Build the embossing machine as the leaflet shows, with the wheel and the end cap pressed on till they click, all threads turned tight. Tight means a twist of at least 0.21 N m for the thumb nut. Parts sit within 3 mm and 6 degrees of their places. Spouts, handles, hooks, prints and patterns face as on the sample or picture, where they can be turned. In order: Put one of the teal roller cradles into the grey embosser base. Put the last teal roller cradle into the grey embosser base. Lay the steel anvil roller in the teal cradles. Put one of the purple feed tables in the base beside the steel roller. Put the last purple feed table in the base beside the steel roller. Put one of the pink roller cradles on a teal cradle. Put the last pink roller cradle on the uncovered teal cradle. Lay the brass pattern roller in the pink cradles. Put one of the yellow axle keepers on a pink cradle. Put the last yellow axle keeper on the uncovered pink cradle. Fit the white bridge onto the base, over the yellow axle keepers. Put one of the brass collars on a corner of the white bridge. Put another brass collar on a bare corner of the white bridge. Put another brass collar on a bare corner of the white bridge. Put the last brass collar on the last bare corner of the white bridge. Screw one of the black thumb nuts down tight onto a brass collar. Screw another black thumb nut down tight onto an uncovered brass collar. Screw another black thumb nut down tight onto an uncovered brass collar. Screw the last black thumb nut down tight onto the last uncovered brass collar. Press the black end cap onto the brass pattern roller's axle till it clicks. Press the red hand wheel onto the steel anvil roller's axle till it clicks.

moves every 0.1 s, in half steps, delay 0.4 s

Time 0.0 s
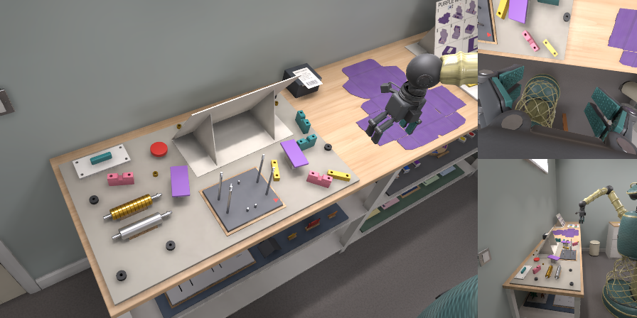C551 R629701448500600500592500539112e736603411

hold
R500496500
R500486500e500486500
R500472500e500472500
R498462498e500462500
R498452498e500458498
R500448500e502456498
R500452500e502456498
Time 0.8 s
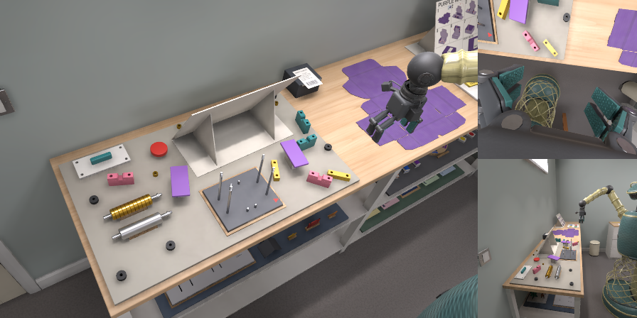C551 R629699448500600500592500539112e736602411

R500458500e500458500
R500460500e500458500
R500460498e500458500
R500460498e500458500
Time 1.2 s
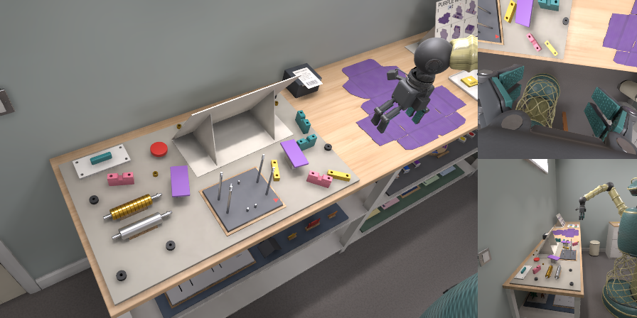C551 R629688448500600500592500539112e736593410

R500458500e500458500
R498458500e500458500
R498460500e500460500
R500462498e500460500
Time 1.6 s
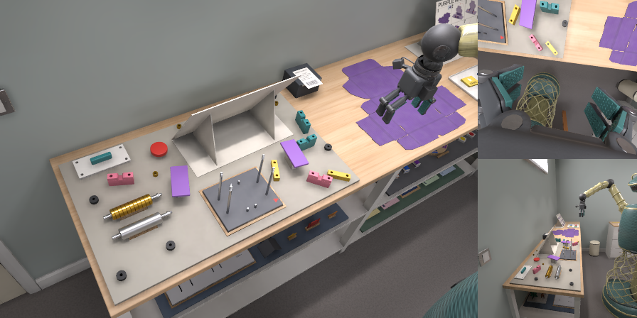C551 R629679448500600500592500539112e736583410

R500460498e500460500
R500466500e498462502
R500478500e499468506
hold
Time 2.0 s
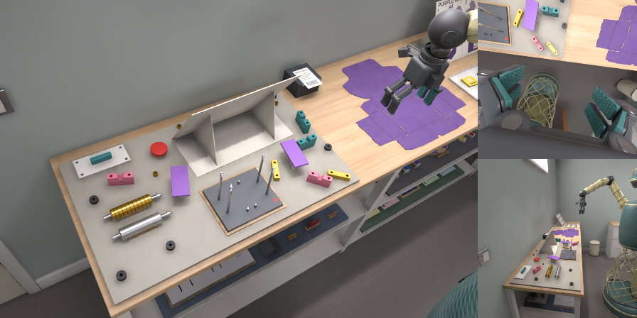C551 R629670448500600500592500539112e736574410

R498498500
hold
hold
hold
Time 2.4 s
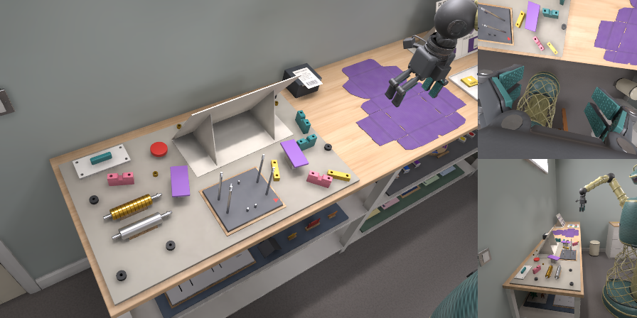C551 R629664447500600500592500539112e736566411

R500498500
B500500504
B500500510
B500500518
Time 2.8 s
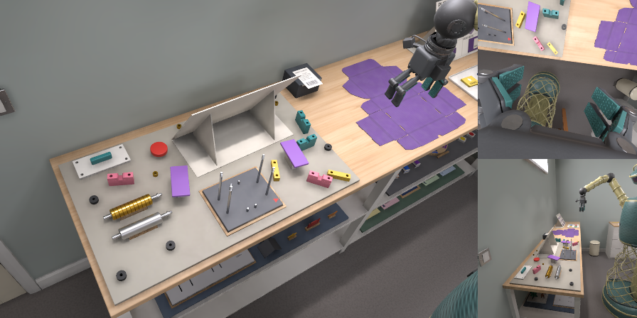C551 R629664448500600500592500539112e736566411

B500500525
R496500498 B500500532
B500500538
B500500545
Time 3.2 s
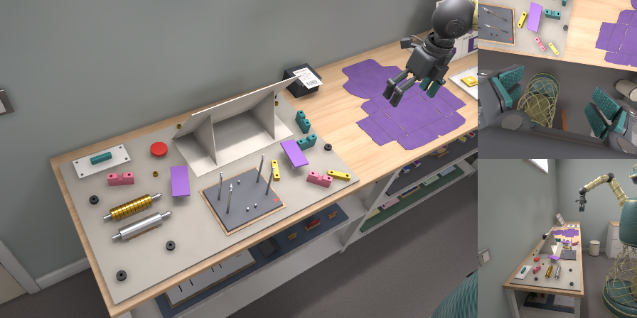C551 R626664447500600500591500540112e734566412

B500500551
B500500557
R496498498 B500500562
B500500566
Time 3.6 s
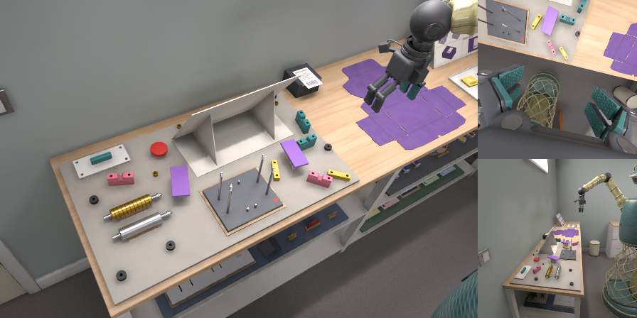C551 R610664441500600500587500550112e723566417

B500500570
R500500498 B500500574
B500500578
B500500580
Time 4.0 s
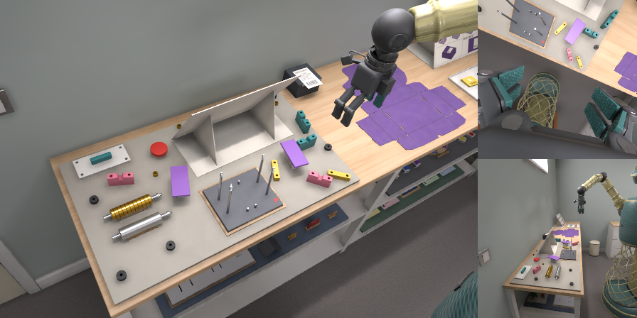C551 R585664426500600500577500564112e702566423

B500500581
B500500582
B500500583
B500500583
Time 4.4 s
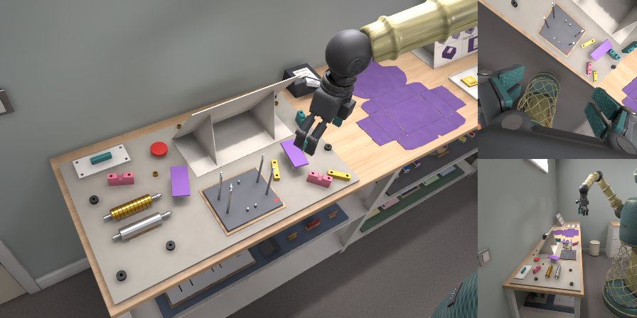C551 R558664402500600500560500580112e673566425

B500500583
B500500581
B500500578
B500500576
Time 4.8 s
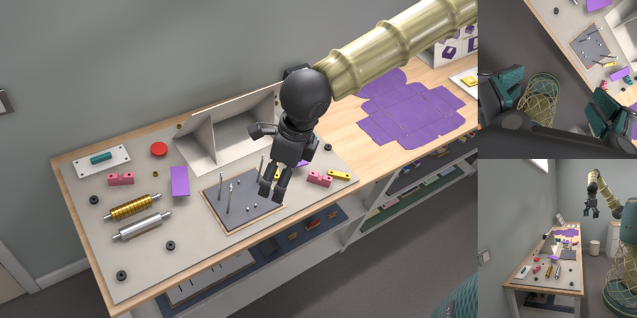C551 R535664369500600500538500593112e641566420

B500500573
B500500568
B500500564
B500500559
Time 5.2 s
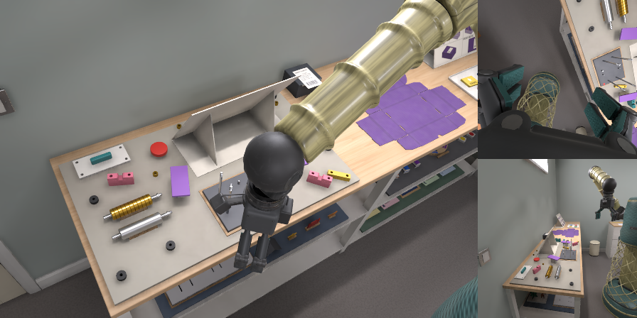C551 R522664333500600500514500599112e611566408

B500500554
B500500548
B500500542
R502500502 B500500535
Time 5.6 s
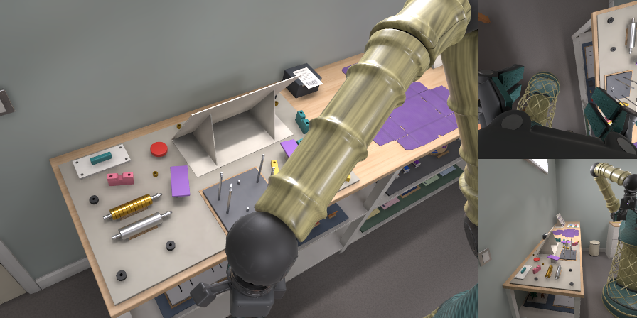C551 R518664300500600500493500600112e589566392

B500500528
R500498502 B500500521
B500500514
R500500502 B500500507
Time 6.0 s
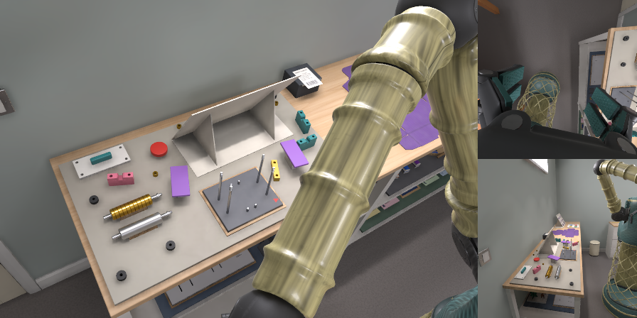C551 R519664278500600500480500598112e576565378

B503500501
B509500499
B517500499
B526500500
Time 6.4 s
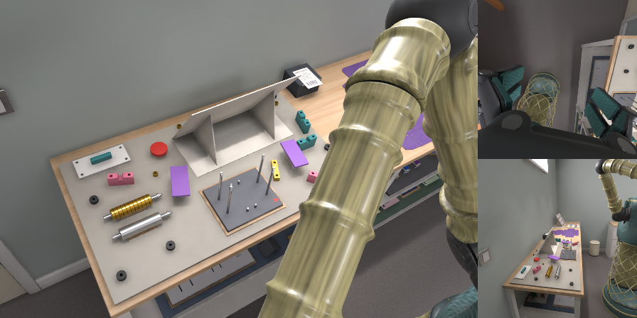C551 R520664269500600500474500597112e571565371

B534500500
B541500500
B547500499
B552500499
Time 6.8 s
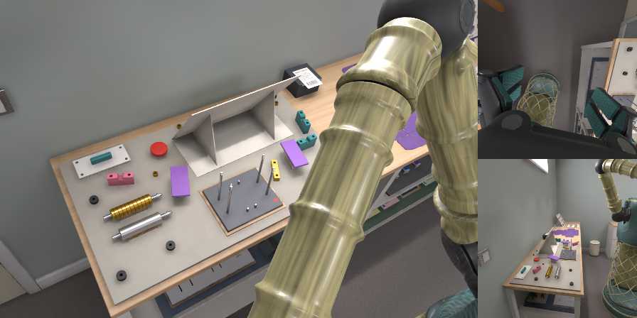C551 R515664268500600500474500597112e567565370

B557500500
B562500500
B565500500
B566500500
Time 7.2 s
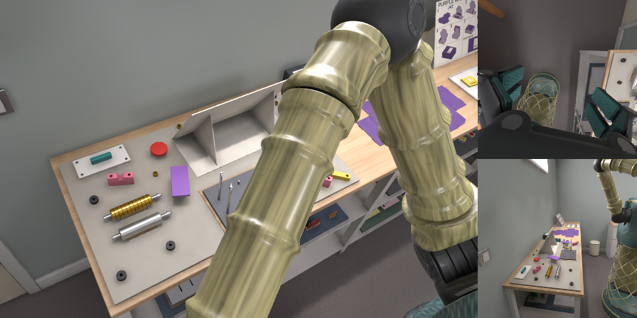C551 R497664264500600500474500597112e550566365

B566500500
B565500499
B563500499
B561500500
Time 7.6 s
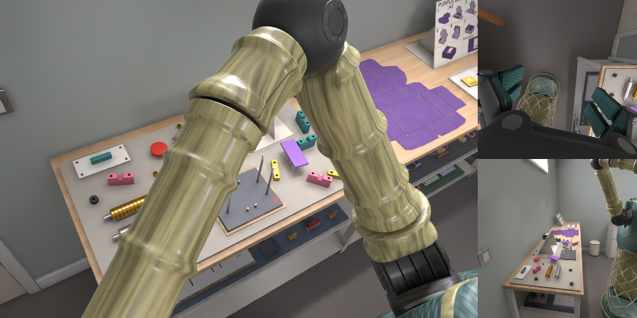C551 R470664256500600500474500597112e524566359

B557500500
B552500500
B546500500
B540500500
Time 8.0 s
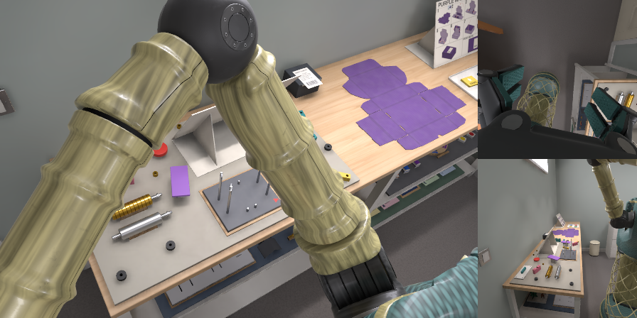C551 R443664249500600500474500597112e497566351

B532500500
B524500500
B517500500
hold
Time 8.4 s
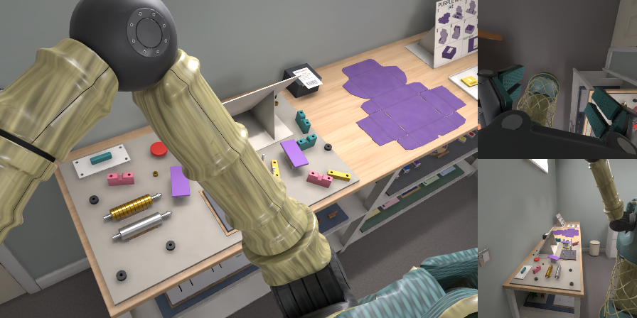C551 R421664244500600500474500597112e474566345

B502500497
B500500490
B500500481
B499500473
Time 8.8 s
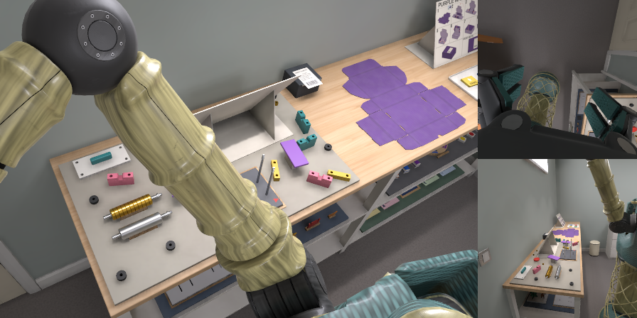C551 R412664241500600500474500597112e463566343

R498500504 B499500464
B500500455
B500500448
B500500442
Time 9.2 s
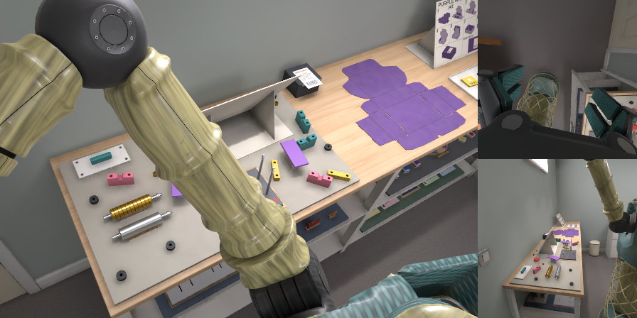C551 R411664247500600500478500598112e465565345

R500500500 B500500436
B500500431
R502498502 B500500426
B500500423
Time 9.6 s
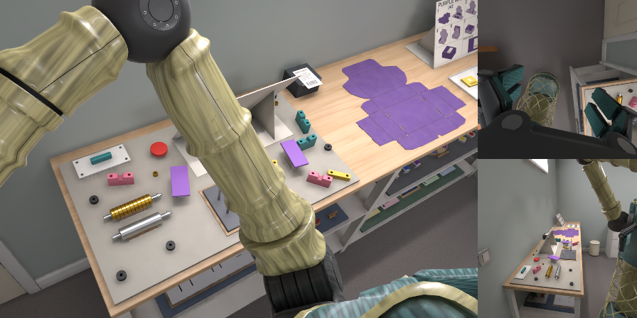C551 R410664271500600500492500600112e477566359

B500500420
B500500419
B500500419
B500500420
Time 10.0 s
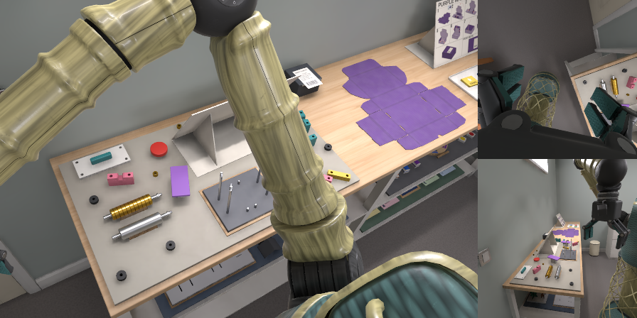C551 R414664305500600500514500599112e497566376

B500500421
B500500424
B500500427
B500500432
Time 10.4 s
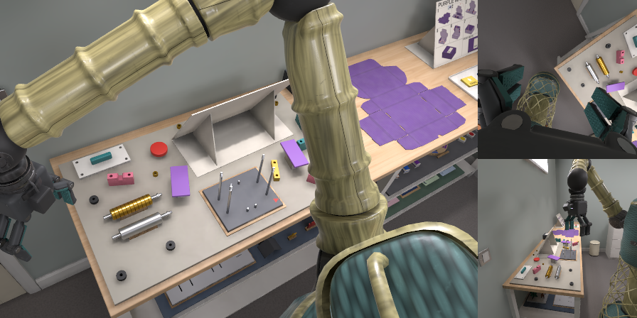C551 R428664342500600500538500593112e526566390

B500500438
B500500444
R498500496 B500500450
B500500458
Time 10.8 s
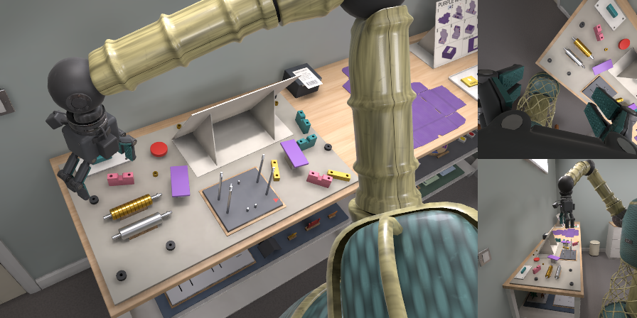C551 R449664372500600500558500582112e556566397

B500500467
B500500475
R496500498 B500500483
hold
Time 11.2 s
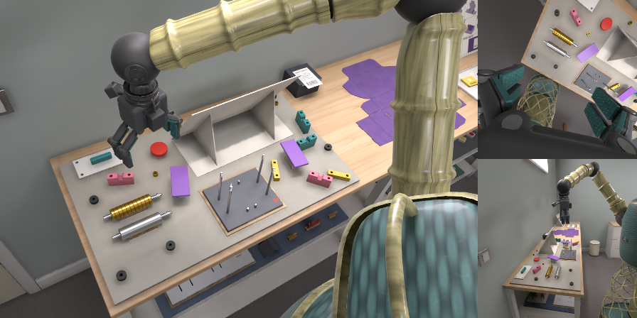C551 R468664390500600500571500571112e578566397

hold
R498500498
hold
hold
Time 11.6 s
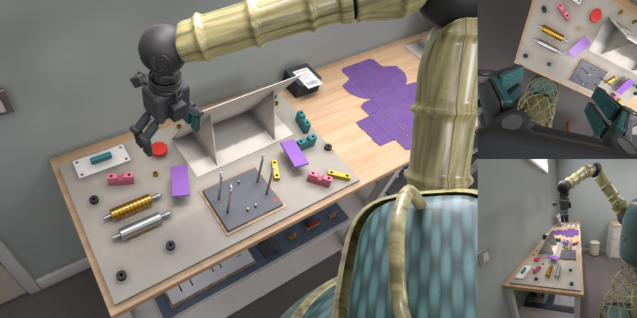C551 R476664396500600500575500566112e589566395

R503500508500500500460
R505500518500500500460
R511500535500502500460
R519502555500502500460
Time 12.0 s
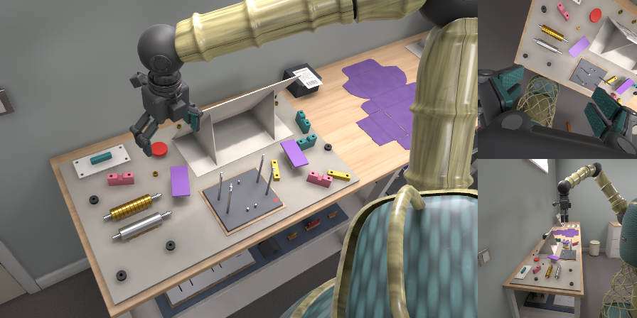C551 R475664396500600500575500566112e589565395

R524504576500502500464e527522530
R530506592e531528536
R530506600500502500500e531528534
R532508600e529526532
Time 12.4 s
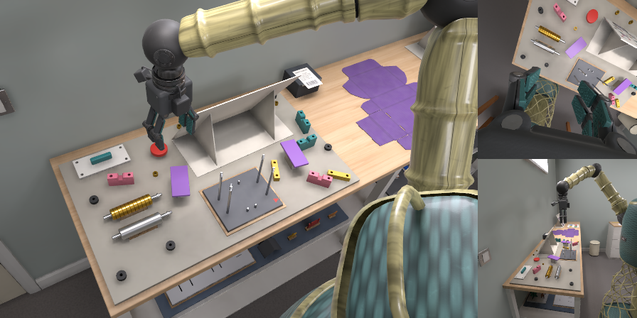C551 R477664402500600500576500565064e590566397

R532506598502504500500e525526530
R532506600e522528528
R530506600502502500500e518528529
R532506602e514528527
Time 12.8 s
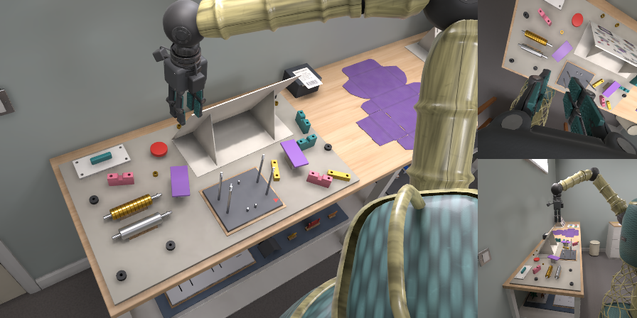C551 R484665422500600499576501565036e597572404

R532506600502504500500e512528525
R530506598e510528525
R530506600500502500500e506530526
R530506602500502500500e502530526
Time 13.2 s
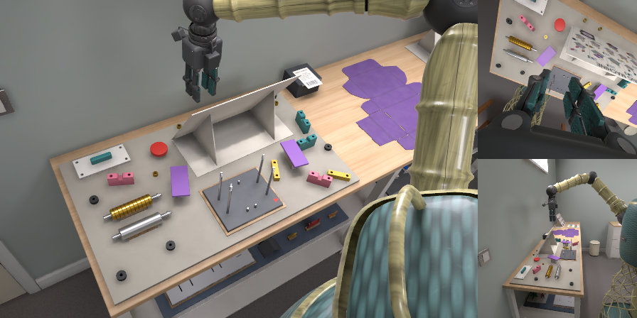C551 R491667444500600499578500563036e602578410

R532508600502504498500e500530526
R532510600e496530524
R530514598502502500500e492534525
R528516596502502500500e490536525
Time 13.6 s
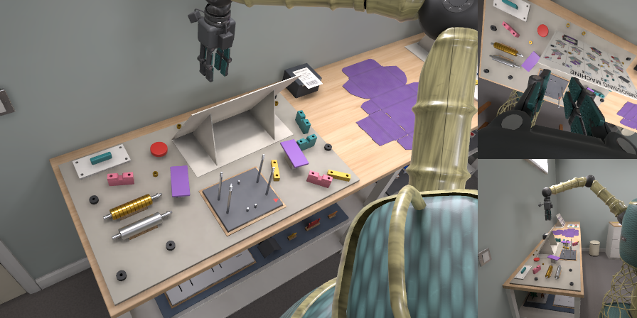C551 R498668467500600499579501561036e605585416

R528522596502502500500e486538527
R528526594502502500500
R527526584502502500500
R522524572502502500500
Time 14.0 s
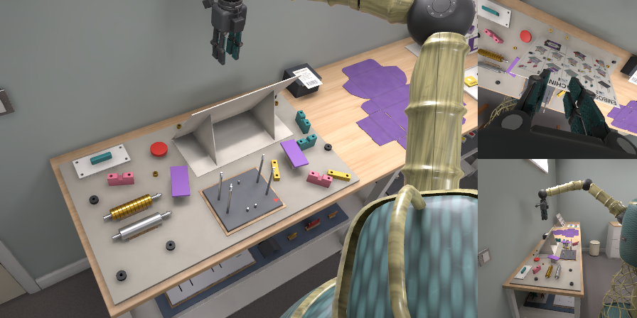C551 R505671489500600499580501560036e604592422

R517518557502502500500
R512514543502502500500
R506508528
R503506516
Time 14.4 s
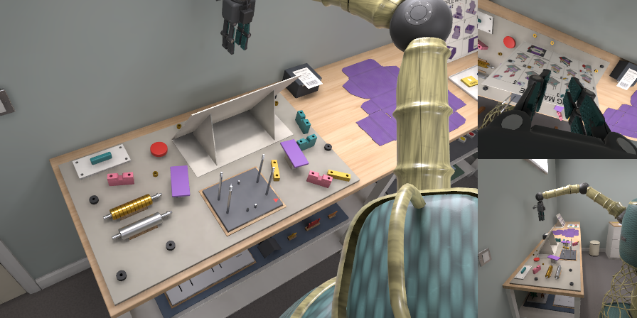C551 R512676509500600499581501559036e600601428

hold
hold
hold
hold
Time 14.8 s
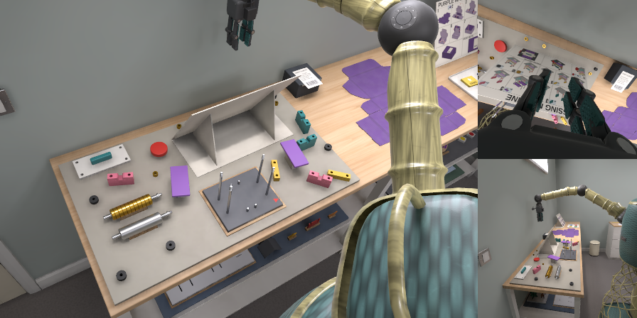C551 R514679518500600499582500558036e597606431

hold
hold
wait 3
R500488498e506502501
R504478498
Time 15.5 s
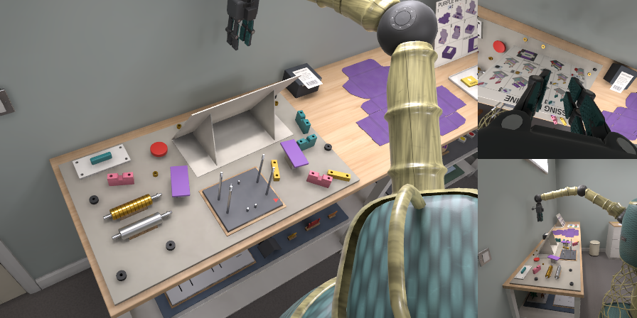C551 R514680518500600500582500558036e596606431

R520476496500502500500
R538478497
R564484497500504500500
R584494495500506500500
R598498496500506500500
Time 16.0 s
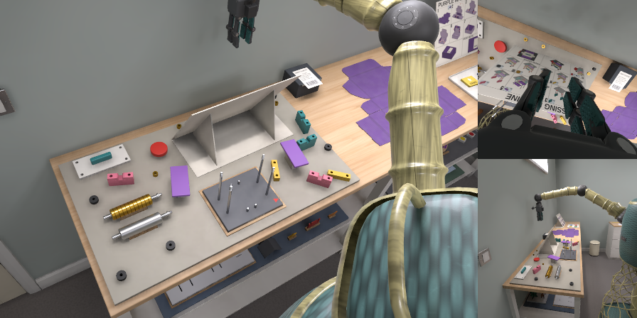C551 R515677518500600500582500558036e597606432

R604500493500504500500e593502488
R604498493500504500500e593508488
R606498493498506500500e589508485
R606498495498506498500e585508481
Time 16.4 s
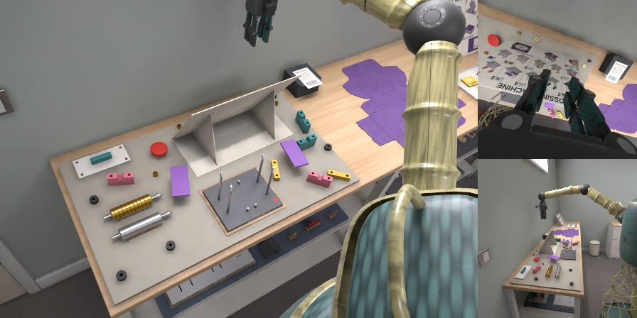C551 R530675517500600500584500555036e609603429

R606502495500506498500e583512481
R602512494500506500500e581516479
R598524494500508500500e577524482
R584548495500508498500e567534488
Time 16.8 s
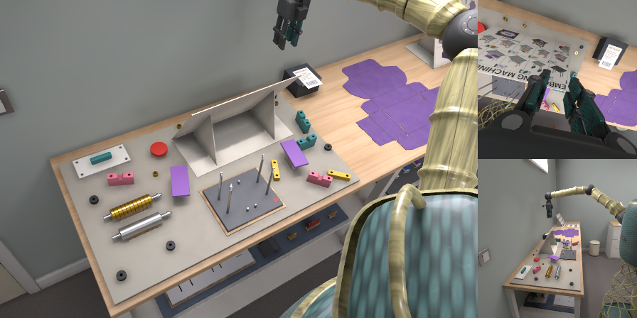C551 R554675516499600500586501551036e629604426

R566570497500508498500e554540496
R542590499500506498500e534540503
R522600498500506498500e517536511
R508602497500506500500e503532516
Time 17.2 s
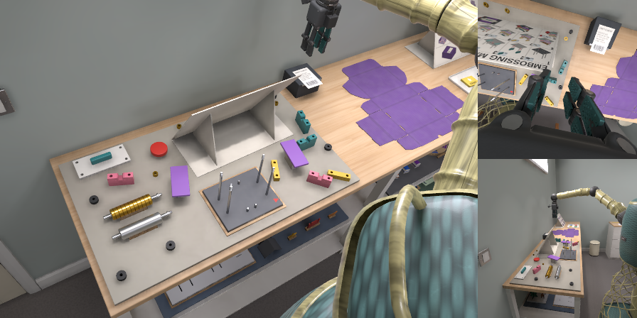C551 R576679515499600500588501547036e648608421

R502602498500506500500e499534516
R500602496500506500500e494536521
R496602496500506500500e490534521
R496602498502506500500e486532521
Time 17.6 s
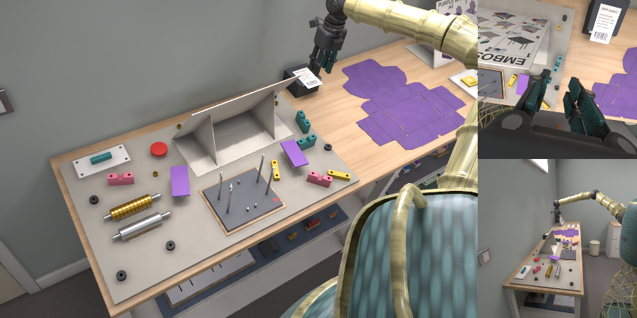C551 R584699515500600500591500542036e657617422

R498600498502506500500e488534519
R500588498
R500574498500504502500
R500558498
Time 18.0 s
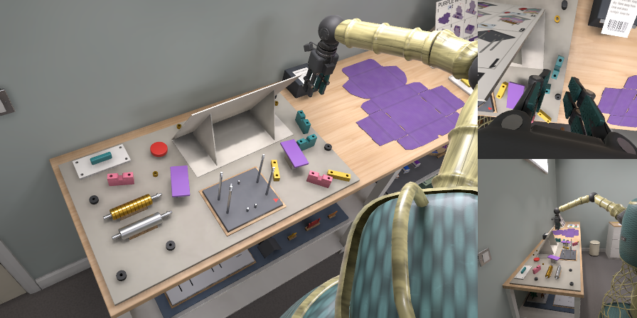C551 R584722515500600499593500538036e655624426

R500546498502502500500
R498530498
R500518498e500512504
R500508498
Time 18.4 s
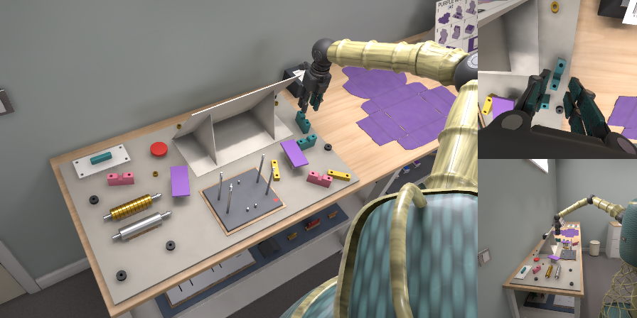C551 R584741515500600499594501535036e651630430

hold
hold
hold
hold
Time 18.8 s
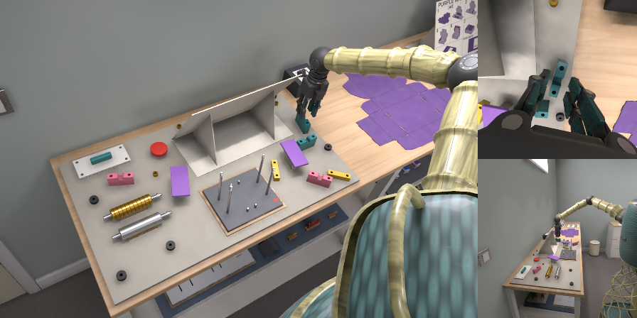C551 R584748515500600500594500534036e650633432

R498504498
R498512500
R498522500
R498528500
R500524498
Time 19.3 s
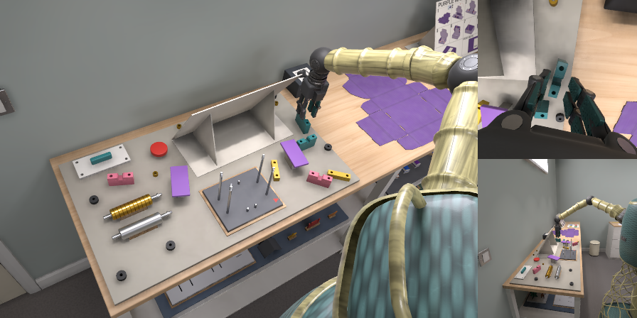C551 R584748515500600500594500534036e650633432

R500512498
R500504498
hold
R498500498
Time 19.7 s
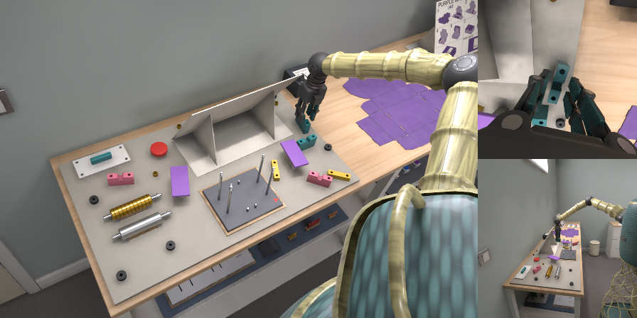C551 R584754515500600500594500534036e648635433

R498498498500500500473
hold
hold
hold
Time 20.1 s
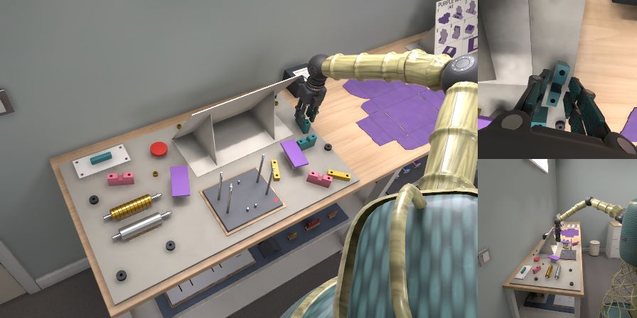C551 R584755515500600500594500534036e647635433

hold
R500490498
R504476496
R513456491500498500500e533492483
